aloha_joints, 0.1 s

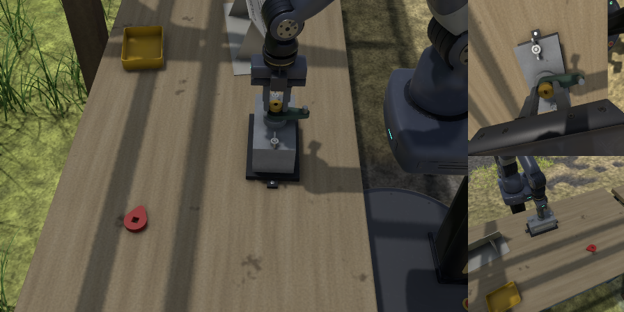R joints -13 29 101 0 49 -78, 439 90 139, 1 0 -100, -100 -2 -1, 29. Torso joints 564. Base. Camera 471 964 958, 5 -66 -75, -100 -6 -1
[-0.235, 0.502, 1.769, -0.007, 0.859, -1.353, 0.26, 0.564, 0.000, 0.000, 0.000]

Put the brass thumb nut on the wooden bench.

[-0.238, 0.501, 1.769, -0.012, 0.860, -1.844, 0.00, 0.564, 0.000, 0.000, 0.000]
